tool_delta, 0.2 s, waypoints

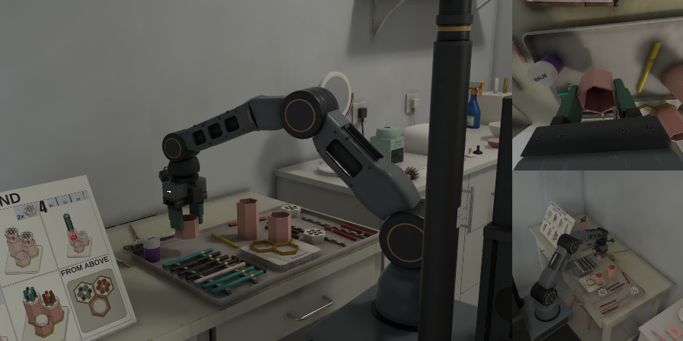R -179 450 1282, 0 100 0, 67 -1 74, 51. Base. Camera 537, -1 25 97, 100 2 0

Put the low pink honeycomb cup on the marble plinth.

R460522473500499502492 B500500500
